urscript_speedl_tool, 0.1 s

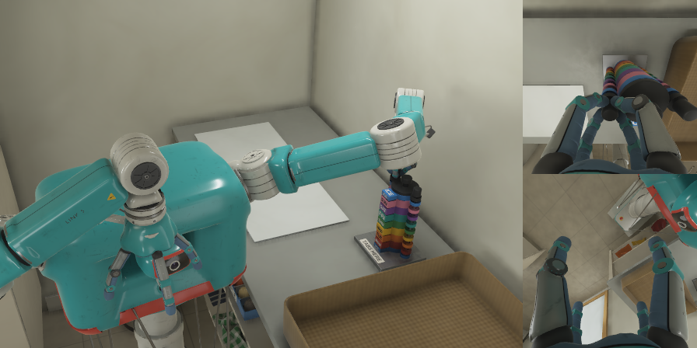R -167 612 653, 0 100 0, 88 0 47, 126, tips 0 -73 123, 72 0 123, 0 72 123, -72 0 123. L 386 824 1312, 0 100 0, 91 0 -43, 14, tips 0 11 121, 11 0 121, 0 -16 122, -16 0 122. Base. Camera 1925, 0 54 84, 100 0 0

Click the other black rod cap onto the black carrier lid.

speedl(in_tool([0.000, 0.000, 0.000, 0.00, 0.00, 0.00]), a=5) # right
rq_move(0) # right
set_thumb([0.000, 0.000, 0.000]) # right
set_index([0.000, 0.000, 0.000]) # right
set_middle([0.000, 0.000, 0.000]) # right
set_ring([0.000, 0.000, 0.000]) # right
speedl(in_tool([0.004, 0.002, -0.012, 0.00, 0.00, 0.00]), a=5) # left
rq_move(255) # left
set_thumb([0.000, 0.042, 0.032]) # left
set_index([0.057, 0.000, 0.047]) # left
set_middle([0.000, -0.061, 0.047]) # left
set_ring([-0.057, 0.000, 0.046]) # left
set_base([0.000, 0.000, 0.00])
